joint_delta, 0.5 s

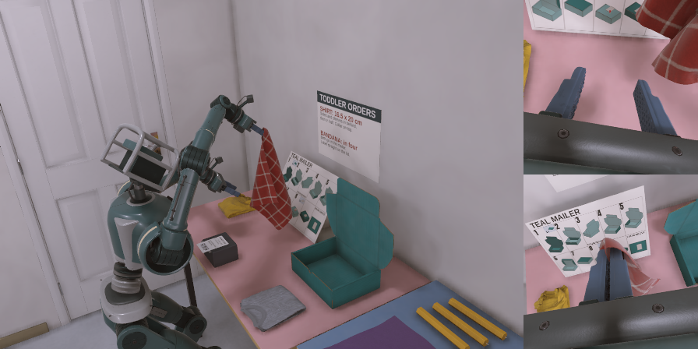R joints 154 -3 -120 56 -60 76 53, 535 15 503, 75 -2 -66, -4 -100 -1, 2. L joints 81 44 -57 137 55 -101 69, 437 129 228, 76 -13 -64, -17 -99 -1, 55. Torso joints 293. Base. Camera -146 -1478 1055, 37 83 -41, 90 -44 -8

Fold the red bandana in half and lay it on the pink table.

R486503517474505539385498 L485525514510510538468500 B500500500
